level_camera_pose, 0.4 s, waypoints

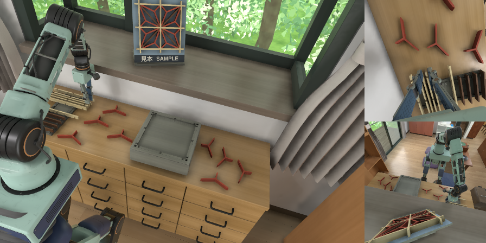R -384 847 989, 1 100 -2, -26 -2 -97, 18. Base. Camera 934, 8 69 72, 99 -12 0
R404712497501600498474498403018 B500500500

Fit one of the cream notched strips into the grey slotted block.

R405721497500600499474499403018
